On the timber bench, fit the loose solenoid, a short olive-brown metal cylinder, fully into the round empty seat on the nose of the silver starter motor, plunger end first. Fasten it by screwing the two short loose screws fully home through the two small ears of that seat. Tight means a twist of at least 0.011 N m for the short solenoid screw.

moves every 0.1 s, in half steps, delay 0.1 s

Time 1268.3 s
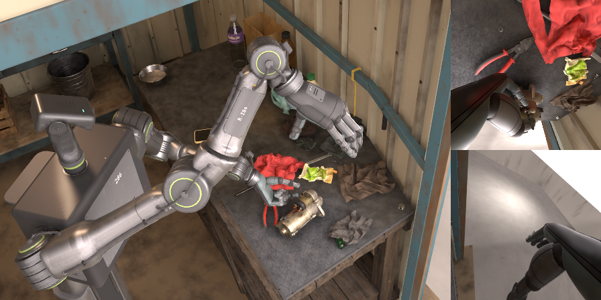C544 R523722479500600500594500467114t518487647i525624648m505625649r485625645l467623622e446729458 L510906601599510492511401511018t518469648i518419649m507448588r488452578l474453571e383867635

L515502480
L508488487
L498478498
L491476507
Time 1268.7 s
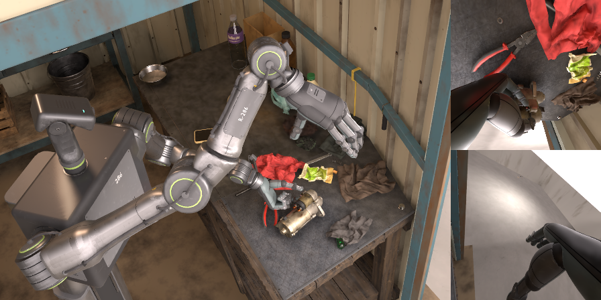C544 R524722479500600500594500467114t518487647i525624648m505625649r485625645l467623622e446729458 L512906598599510493511401511018t518469648i518419649m507448588r488452578l474453571e385868633

L486478512
L489480508
L493478503
L501476496
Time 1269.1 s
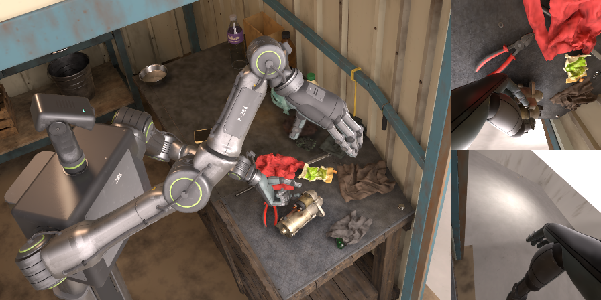C544 R523722479500600500594500467114t518487647i525624648m505625649r485625645l467623622e446729458 L511903600599510493511401511019t518469648i518418650m507448588r488452578l474453571e384866636

L505474491
L510474485i500504499
L512476486i500504499
L503484494
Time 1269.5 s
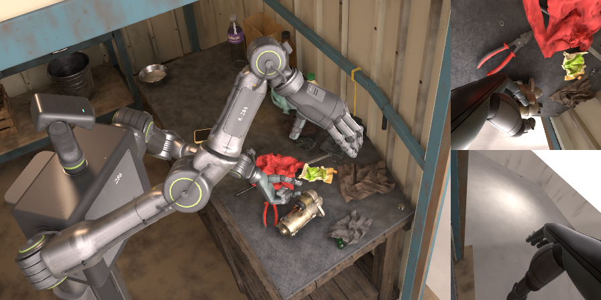C544 R523722479500600500594500467114t518487647i525624648m505625649r485625645l467623622e446729458 L512899599599510493511401511018t518469648i518420649m507448588r488452578l474453571e387866637

L493490505i499500500
L484504514
L479518519
L481532515
